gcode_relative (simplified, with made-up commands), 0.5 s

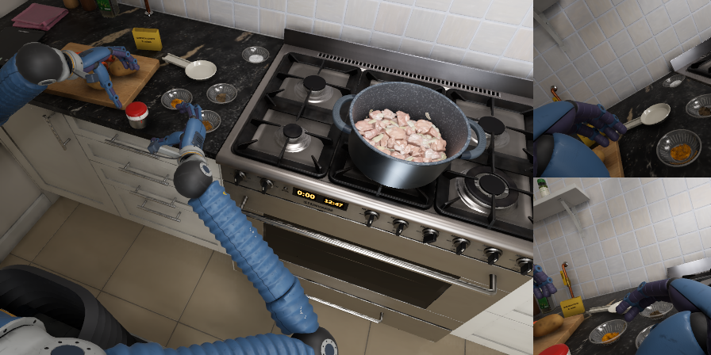R 659 -75 995, 35 86 -37, 92 -25 29, 98, tips 15 -15 141, 24 97 143, 6 98 142, -9 32 70. L 706 72 1050, 33 -23 -92, -94 -12 -31, 108, tips 15 20 141, 23 -103 142, 6 -103 142, -10 -103 137. Camera 80 -557 1690, 58 20 -79, 35 -94 2

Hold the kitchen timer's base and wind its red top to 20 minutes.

T1 G91 G1 X26.5 Y63.7 Z-13.8 A1.6 B10.5 C-3.6 S98.3
T2 G91 G1 X3.5 Y1.4 Z-11.8 A8.1 B1.7 C-0.1 S108.1
